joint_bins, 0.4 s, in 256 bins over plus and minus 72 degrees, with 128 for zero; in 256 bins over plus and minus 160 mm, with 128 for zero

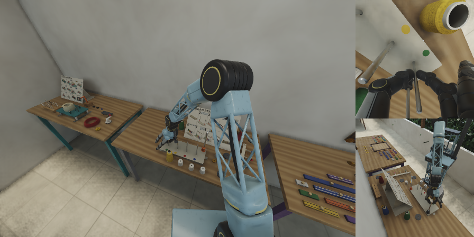R joints -11 36 17 112 -13 22 -81, 657 302 61, 15 16 -97, -45 89 8, 2, tips 0 -13 175, 30 105 172, 0 12 177, -30 95 176. Torso joints 488. Base. Camera 26 206 828, 77 3 -64, 3 -100 0

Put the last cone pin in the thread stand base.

128 128 128 128 128 127 128 5 128 117 133 128 126 129 128 147 137 128 128 128 128 128 128 128
